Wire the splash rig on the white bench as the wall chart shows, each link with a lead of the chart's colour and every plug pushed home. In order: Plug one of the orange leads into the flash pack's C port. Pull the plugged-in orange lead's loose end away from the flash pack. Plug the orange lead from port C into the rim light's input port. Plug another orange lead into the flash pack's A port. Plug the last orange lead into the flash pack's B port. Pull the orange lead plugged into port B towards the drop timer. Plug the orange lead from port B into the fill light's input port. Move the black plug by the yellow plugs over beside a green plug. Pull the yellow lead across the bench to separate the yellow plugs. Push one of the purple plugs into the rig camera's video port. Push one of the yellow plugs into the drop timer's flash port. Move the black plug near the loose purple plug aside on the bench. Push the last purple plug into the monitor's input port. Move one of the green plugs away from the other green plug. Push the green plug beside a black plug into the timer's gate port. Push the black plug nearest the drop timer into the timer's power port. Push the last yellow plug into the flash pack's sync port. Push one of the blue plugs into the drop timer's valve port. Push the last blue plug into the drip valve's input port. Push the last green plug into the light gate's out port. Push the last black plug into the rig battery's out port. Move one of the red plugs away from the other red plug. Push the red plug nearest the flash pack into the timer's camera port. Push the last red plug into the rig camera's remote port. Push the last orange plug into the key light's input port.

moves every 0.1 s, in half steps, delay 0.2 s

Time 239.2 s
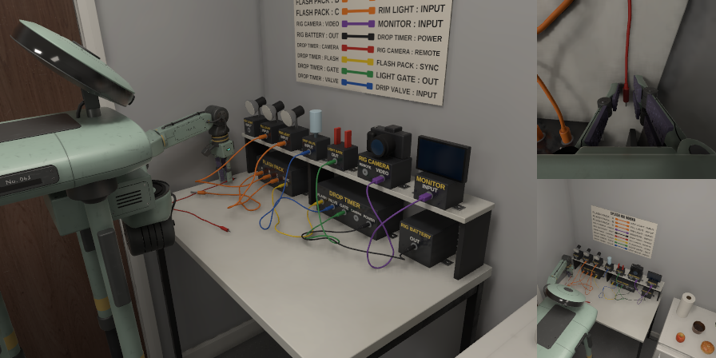C521 R452642637506600505432500573022e389595567

hold
hold
hold
hold
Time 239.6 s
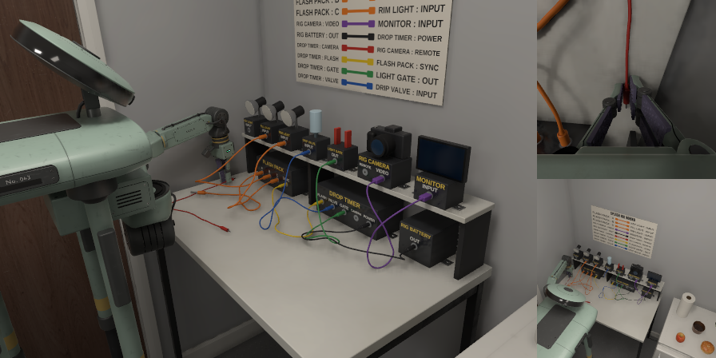C521 R452643637506600505432500573010e389596567

R498486500
R494468497
R488446497e497472490
R481430494500502500500e497460488
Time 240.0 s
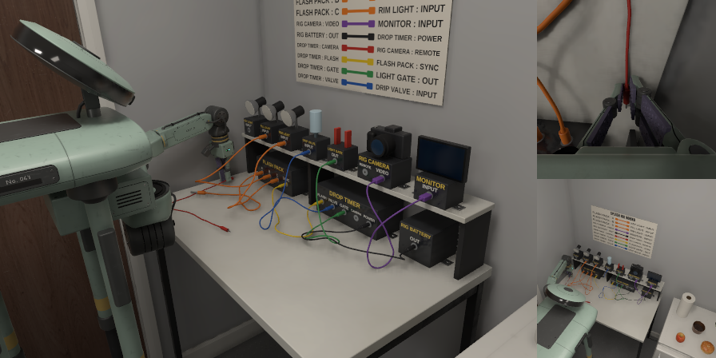C521 R452641637506600505432500573010e389595567

R471408487e492456481
R462398480e488452477
R451398473500502500500e479454472
R441404465e469460467
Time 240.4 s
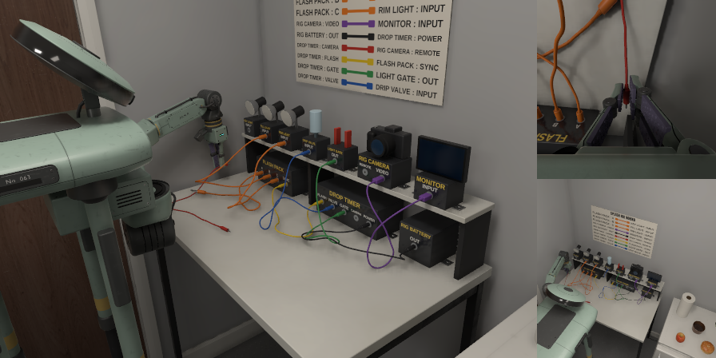C521 R447624635506600506433500574009e388588565

R433416454e459478467
R430426442498502500500e450486462
R444440422e444494460
R464452404
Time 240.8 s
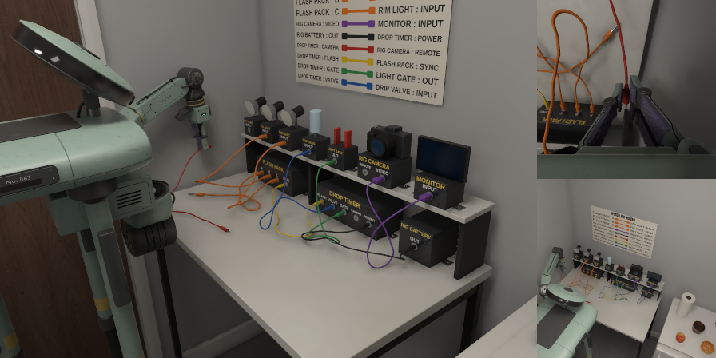C521 R433604626506600506433499575009e381579557

R492472392498502502500
R514488387
R533502385
R544508388496502500500
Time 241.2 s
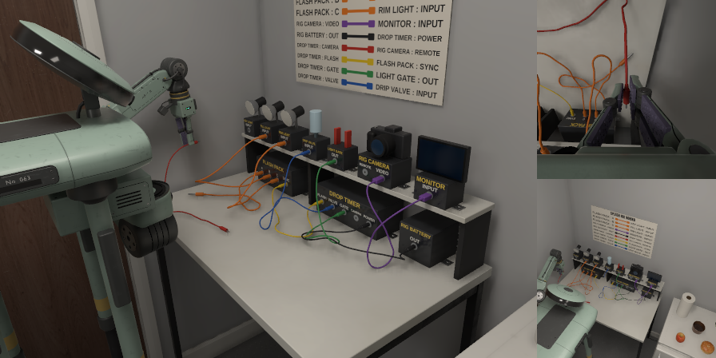C521 R428595605506600507434499575009e368578547

R552512393
R558514394496502500500
R563514398
R569512401e520496518
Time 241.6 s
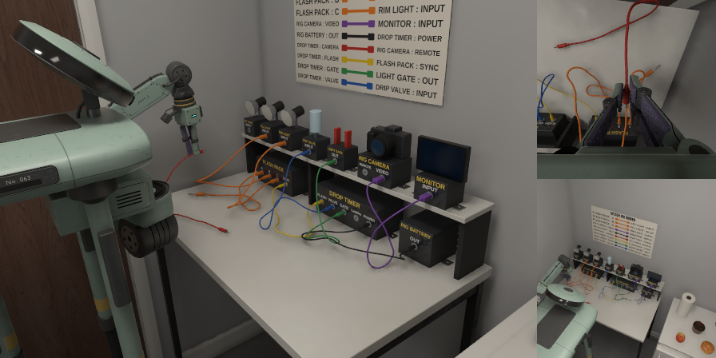C521 R437596580505600506435499576009e363579542

R573512401498502498500e533498532
R577512404e546500543
R578510408496502498500e563498551
R582512408e580496557
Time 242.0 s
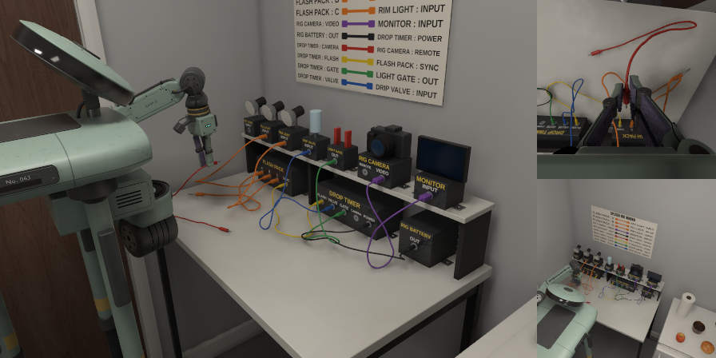C521 R452599559505600507436498577009e367577545

R584510411498502500500e596498561
R584510413e605488550
R588510413498502498500e611478536
R588508415498502498500e603464517
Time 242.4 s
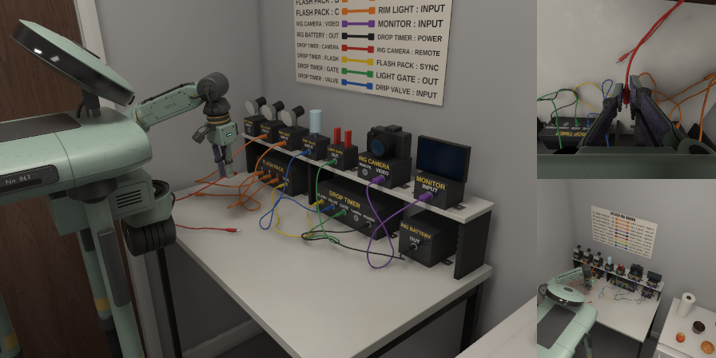C521 R470601539505600506437499578009e383576557

R587508419e615472514
R593508420498502498500e637492519
R597510426e645508516
R604510431498502498500e649510502
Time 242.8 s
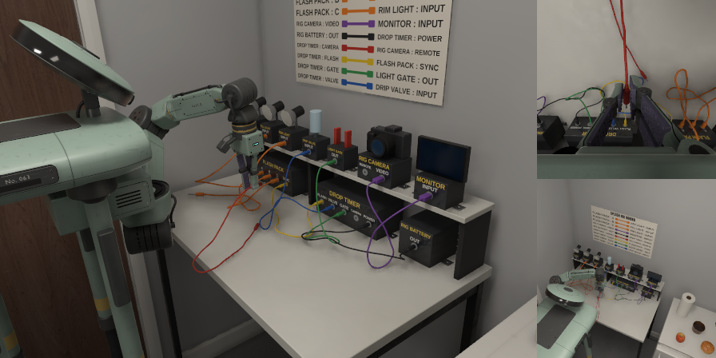C521 R489602521505600506438499578009e408569562

R608508447e626500486
R612506468500502498500e621514481
R617506497e606524483
R614510524500502498500e578522484
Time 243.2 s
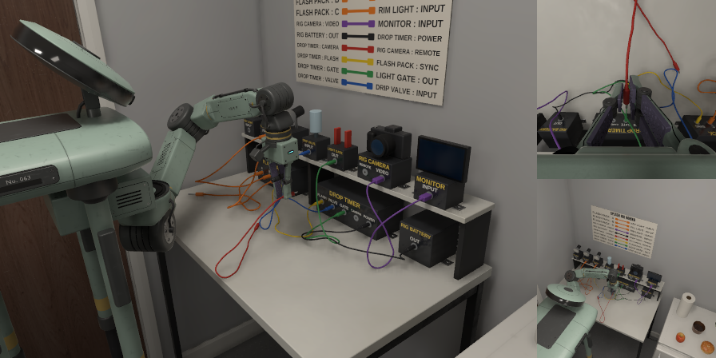C521 R511604509505600505439499579009e439569562

R607514548e558520486
R598524561500502496500e543524493
R578546557e532532501
R558568544e523538509
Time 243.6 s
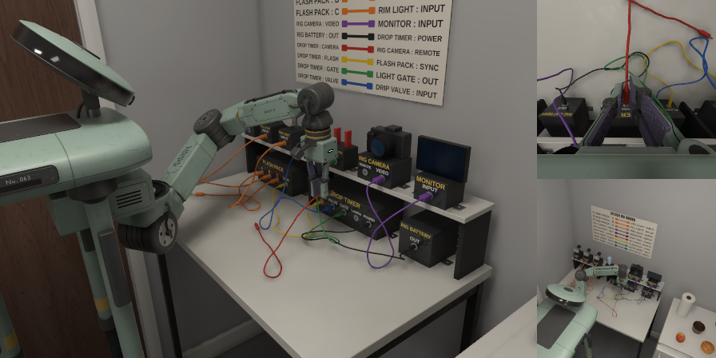C521 R535606515505600504440499580009e458574558

R531578526500502498500e508538515
R515582514e500538518
R509574511
R509562511500502498500
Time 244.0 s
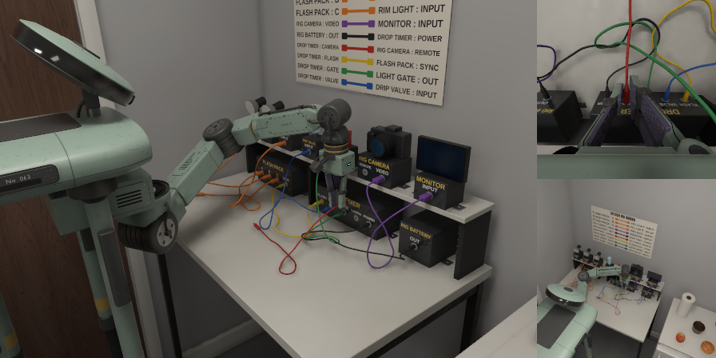C521 R545621522506600504441500581009e464581559

R511542509
R509528509
R507516507
R506508505
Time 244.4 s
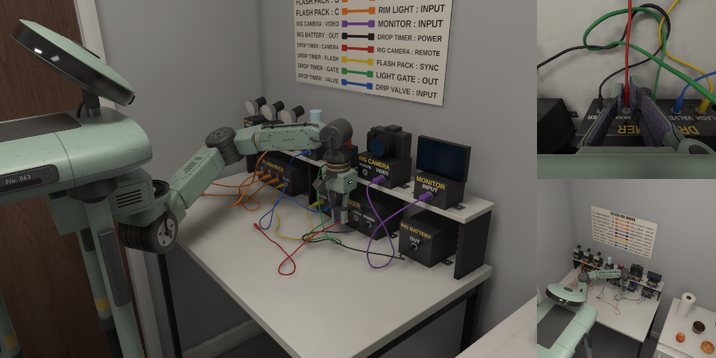C521 R548633525507600504442500581009e464588562

hold
hold
hold
R504500502
R510500505502498500500
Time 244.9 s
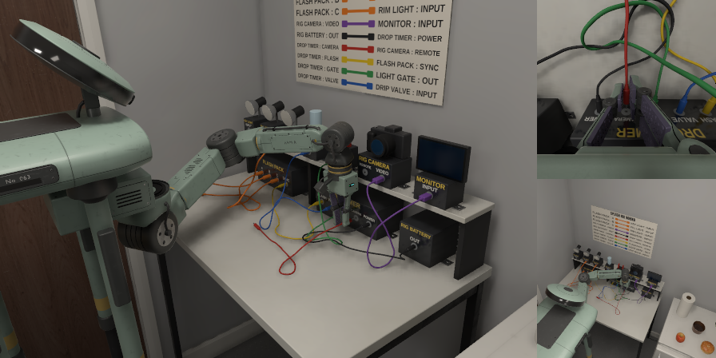C521 R549634525507600504442500581009e465590562

R510500505
R510500505
R509500507503500494500
R509500507507500489500
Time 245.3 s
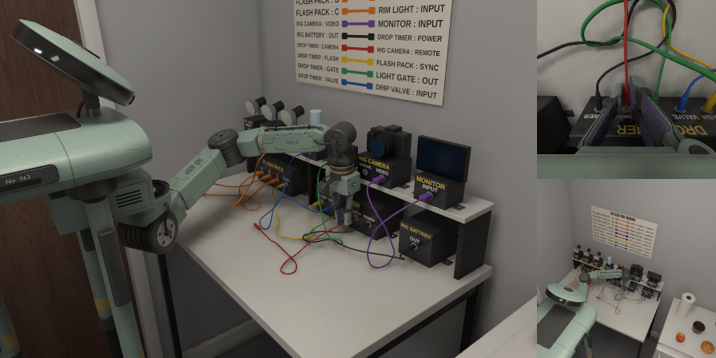C521 R550634526506600505441500581009e466589561

R511500507510500485500e488488503
R513498509510500485500
R515498510507500491500
R519498514
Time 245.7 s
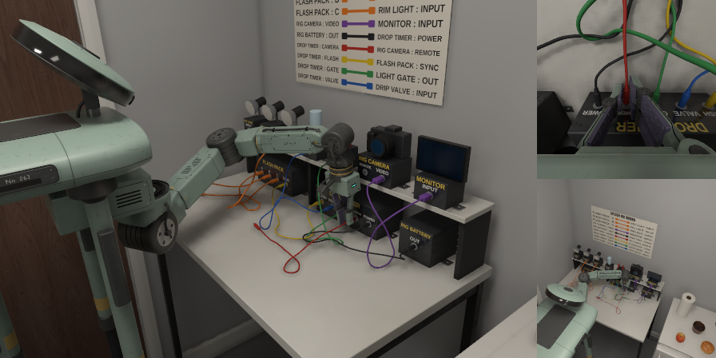C521 R552635527513599510441500581009e464589562

R517498512503500494500
R509500507
R504500502500500496500
R498500500500500498500
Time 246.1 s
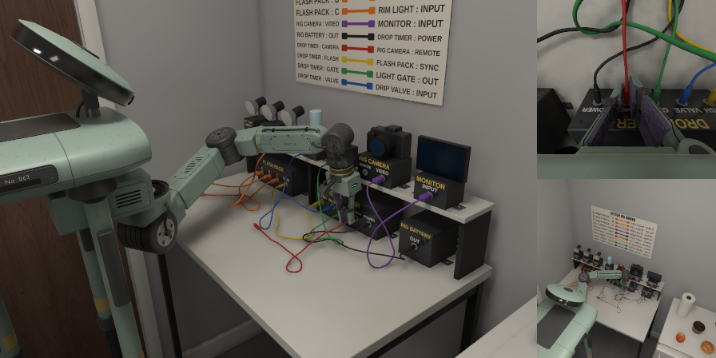C521 R553635528514598511441499581009e464588561

hold
R498500500500500500500
hold
hold
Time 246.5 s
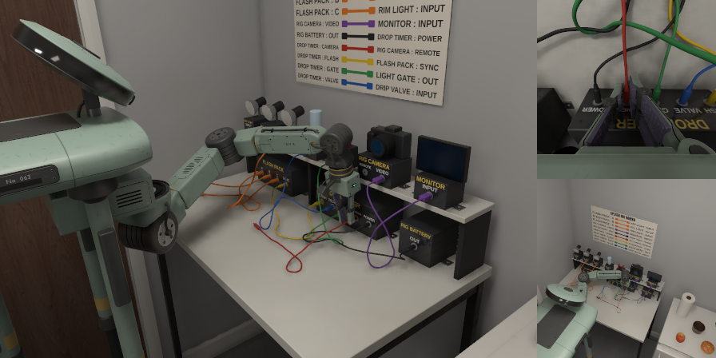C521 R553635528515598511441500581009e464588562

R500500500502500500512
R500500500502500498500
hold
hold
hold
